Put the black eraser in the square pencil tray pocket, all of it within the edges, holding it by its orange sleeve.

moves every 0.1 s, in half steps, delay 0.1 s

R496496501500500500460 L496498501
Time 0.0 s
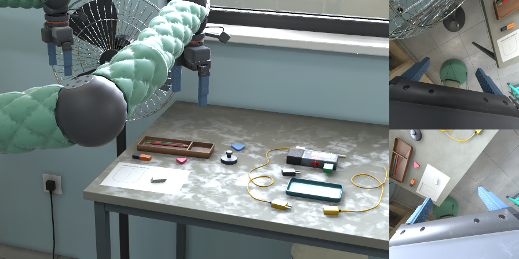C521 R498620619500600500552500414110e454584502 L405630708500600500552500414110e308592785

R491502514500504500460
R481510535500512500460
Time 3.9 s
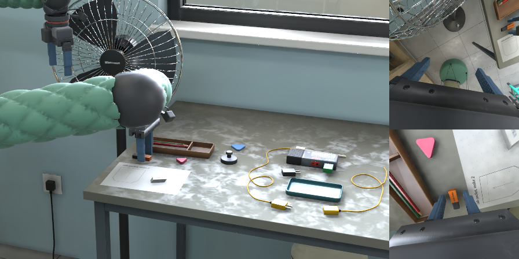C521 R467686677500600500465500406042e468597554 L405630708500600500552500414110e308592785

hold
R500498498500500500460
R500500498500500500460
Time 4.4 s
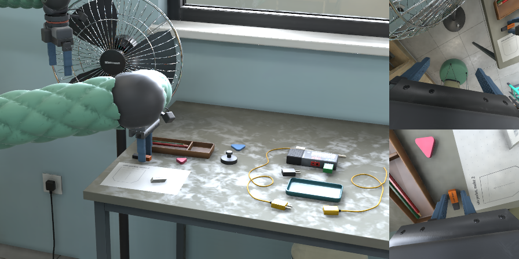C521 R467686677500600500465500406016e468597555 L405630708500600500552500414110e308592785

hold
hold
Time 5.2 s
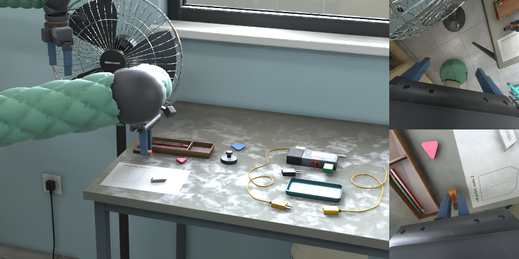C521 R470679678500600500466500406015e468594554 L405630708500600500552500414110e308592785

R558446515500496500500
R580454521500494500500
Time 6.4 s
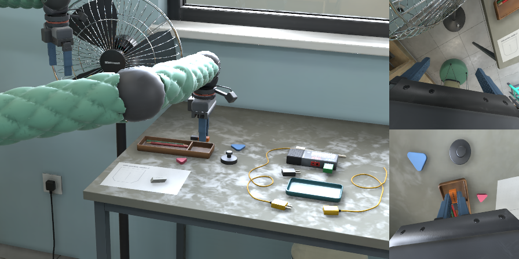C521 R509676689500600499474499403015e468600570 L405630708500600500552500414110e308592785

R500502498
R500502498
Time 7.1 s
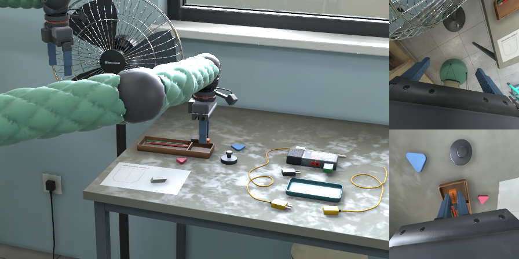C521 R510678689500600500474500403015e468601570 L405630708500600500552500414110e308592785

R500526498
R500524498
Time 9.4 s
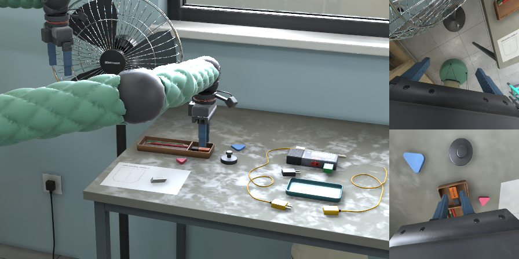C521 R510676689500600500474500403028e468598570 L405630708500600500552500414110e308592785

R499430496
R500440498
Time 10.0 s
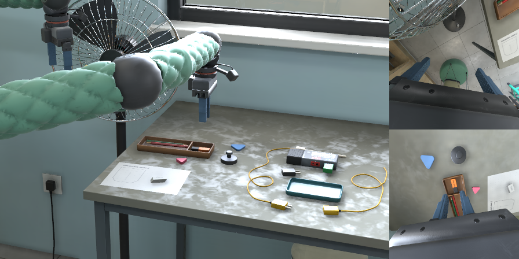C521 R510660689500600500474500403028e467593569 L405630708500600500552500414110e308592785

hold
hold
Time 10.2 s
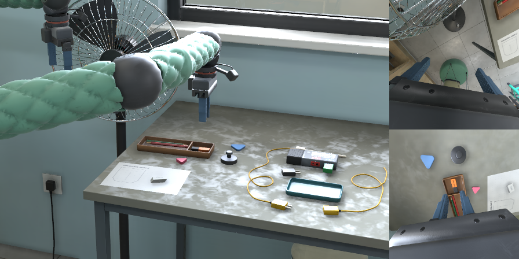C521 R510660689500600500474500403028e467593569 L405630708500600500552500414110e308592785

hold
hold
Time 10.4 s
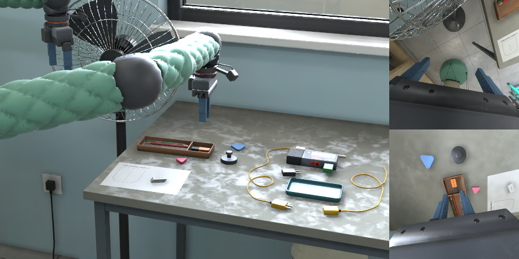C521 R510660689500600499474500403028e467593569 L405630708500600500552500414110e308592785

hold
R500496498
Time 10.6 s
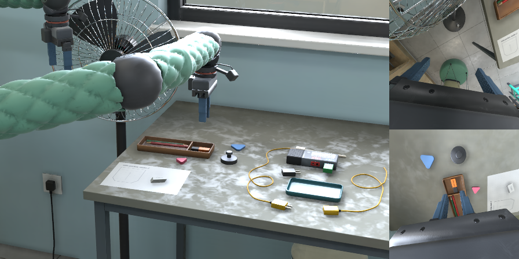C521 R510660689500600499474500403028e467593569 L405630708500600500552500414110e308592785

hold
hold
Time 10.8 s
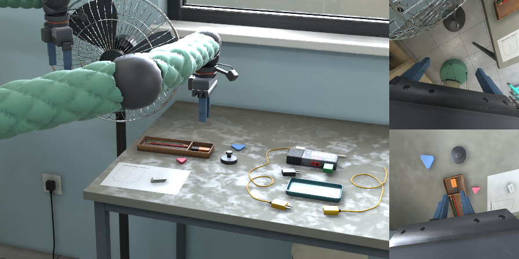C521 R510660689500600499474500403028e467593569 L405630708500600500552500414110e308592785

done
